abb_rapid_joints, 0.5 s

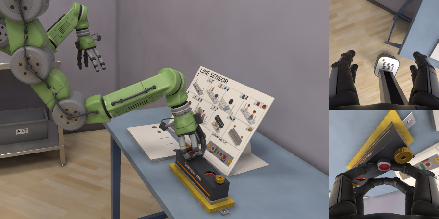R joints 19 3 18 93 133 110 79, 532 -407 86, 30 -31 -90, 72 69 0, 23, tips 19 -19 131, 18 20 131, -18 5 130, -18 -6 130. L joints 31 -34 78 80 124 157 -166, 406 337 191, 19 -10 -98, 28 -95 15, 126, tips 18 74 147, 18 -74 147, -18 -74 147, -18 74 147. Torso joints 829. Base. Camera -13 -1125 598, 46 80 -38, 88 -47 6
T_ROB_R: MoveAbsJ [19.4,3.2,17.7,92.7,133.4,109.8,79.1], vmax, fine, tool0;
T_ROB_R: g_MoveTo 23.3;
T_ROB_R: Set_thumb [18.8,-18.9,130.6];
T_ROB_R: Set_index [18.4,20.4,130.6];
T_ROB_R: Set_middle [-18.4,5.1,130.0];
T_ROB_R: Set_ring [-18.4,-6.2,129.8];
T_ROB_L: MoveAbsJ [30.8,-34.4,78.0,79.7,123.7,157.2,-165.7], vmax, fine, tool0;
T_ROB_L: g_MoveTo 126.1;
T_ROB_L: Set_thumb [18.4,74.0,146.6];
T_ROB_L: Set_index [18.4,-74.1,146.5];
T_ROB_L: Set_middle [-18.4,-74.1,146.5];
T_ROB_L: Set_ring [-18.4,74.1,146.5];
Set_torso [829.3];
Set_base [0.0,0.0,0.0];

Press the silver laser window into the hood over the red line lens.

T_ROB_R: MoveAbsJ [19.3,3.5,16.5,91.6,134.6,107.3,80.7], vmax, fine, tool0;
T_ROB_R: g_MoveTo 8.3;
T_ROB_R: Set_thumb [18.8,-2.9,121.6];
T_ROB_R: Set_index [19.4,-3.7,116.6];
T_ROB_R: Set_middle [-18.4,-14.9,115.0];
T_ROB_R: Set_ring [-18.4,13.8,114.8];
T_ROB_L: MoveAbsJ [30.5,-34.1,78.0,79.4,123.6,157.2,-165.4], vmax, fine, tool0;
Set_base [0.0,-0.1,0.0];
